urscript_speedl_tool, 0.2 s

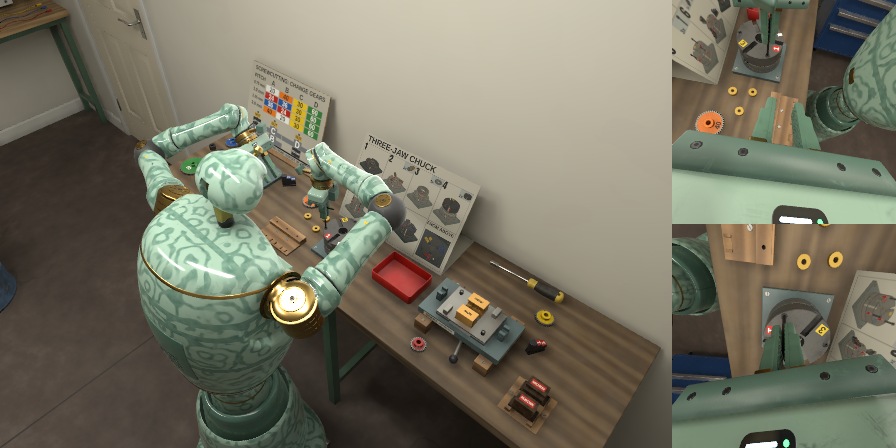R -71 1060 1109, -1 100 0, 42 0 91, 5. L -232 981 1196, 51 70 -49, -70 0 -72, 22. Base. Camera 1212, -2 71 71, 100 3 0

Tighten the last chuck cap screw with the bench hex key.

speedl(in_tool([-0.004, 0.004, 0.000, 0.00, 0.00, 2.21]), a=5) # right
rq_move(254) # right
speedl(in_tool([0.000, 0.000, 0.000, 0.00, 0.00, 0.00]), a=5) # left
rq_move(205) # left
set_base([0.000, 0.000, 0.00])
